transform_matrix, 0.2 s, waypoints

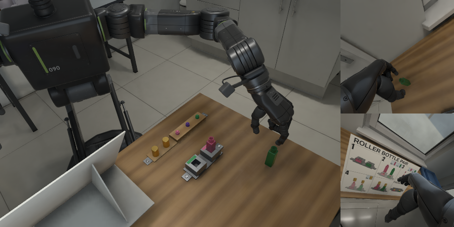R 453 -137 283, 0 0 -100, 100 0 0, 96, tips 15 -12 123, 21 106 124, 4 106 125, -13 107 122, -28 104 102. L 609 470 123, -1 0 -100, -90 -44 1, 30, tips 15 -15 124, 15 -78 126, 7 -43 74, -10 -41 64, -22 -39 59. Base. Camera 944 115 641, -70 20 -69, 35 93 -9
right matrix: 0.000 1.000 -0.002 0.453 1.000 0.000 -0.002 -0.137 -0.002 -0.002 -1.000 0.283; gripper: 0.096; thumb: 0.015 -0.012 0.123; index: 0.021 0.106 0.124; middle: 0.004 0.106 0.125; ring: -0.013 0.107 0.122; little: -0.028 0.104 0.102
left matrix: 0.438 -0.899 -0.008 0.609 -0.899 -0.438 0.000 0.470 -0.003 0.007 -1.000 0.123; gripper: 0.030; thumb: 0.015 -0.015 0.124; index: 0.015 -0.078 0.126; middle: 0.007 -0.043 0.074; ring: -0.010 -0.041 0.064; little: -0.022 -0.039 0.059
base: 0.000 0.000 0.000

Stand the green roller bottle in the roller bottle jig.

right matrix: 0.000 1.000 -0.003 0.453 1.000 0.000 -0.001 -0.138 -0.001 -0.003 -1.000 0.283
left matrix: 0.437 -0.900 0.002 0.622 -0.900 -0.437 0.002 0.490 -0.001 -0.003 -1.000 0.105; middle: 0.007 -0.044 0.074; ring: -0.010 -0.041 0.065
